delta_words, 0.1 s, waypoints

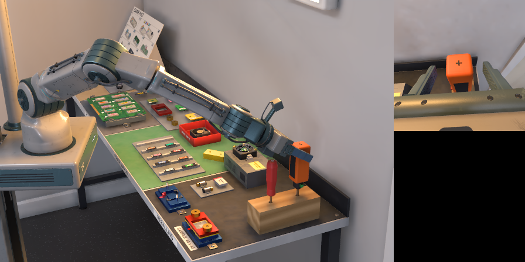R 249 735 1495, 77 55 33, 39 0 -92, 82. Base. Camera 943, -1 41 91, 100 3 0

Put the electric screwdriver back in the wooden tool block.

R left 44 up 32 near 19 tipaway 0 B500500499
